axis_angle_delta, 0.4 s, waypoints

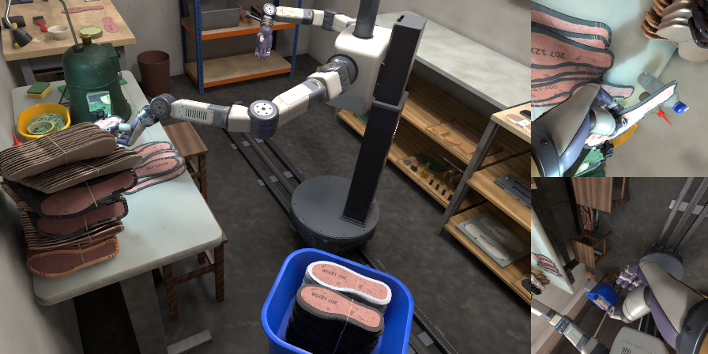R 535 -114 919, -41 91 1, 11 7 -99, 47, tips 15 15 125, 21 78 125, 4 78 125, -12 79 121, -27 80 110. L 660 760 909, 91 42 0, 8 -16 98, 0, tips 15 -37 125, 21 -52 126, 4 -50 126, -12 -47 122, -27 -49 109. Base. Camera -265 1539 1706, 30 -70 -65, -89 -45 6

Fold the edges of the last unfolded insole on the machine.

right position: -0.1 0.0 0.0; gripper: 4.7; thumb: 0.0 0.0 0.0; index: 0.1 0.0 0.0; middle: 0.0 0.0 0.0; ring: 0.0 0.0 0.0; little: -0.1 -0.1 0.0
left position: 0.1 -1.2 0.0; rotation: -0.01 0.00 -1.00 5.1; thumb: 0.0 -1.7 -0.6; index: -0.1 1.2 -0.5; middle: 0.1 0.3 -0.1; ring: 0.0 0.2 -0.1; little: 0.0 0.0 0.0
base: 0.0 0.0 0.0
